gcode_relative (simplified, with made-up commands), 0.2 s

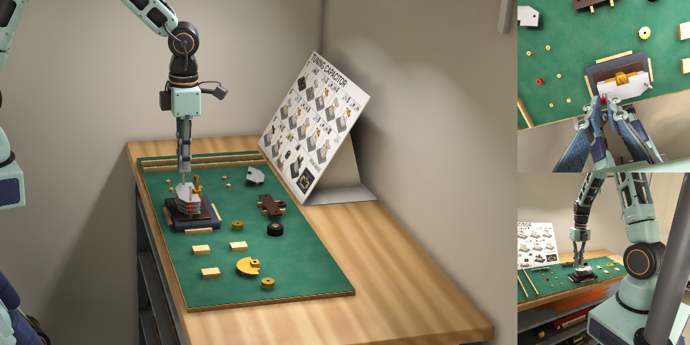R 452 -117 128, 0 0 -100, -22 -97 0, 12. Base. Camera -244 -1776 851, 44 81 -38, 89 -46 3

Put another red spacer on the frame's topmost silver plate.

G91 G1 X0.0 Y-0.1 Z-3.7 A0.0 B0.0 C0.0 S9.4
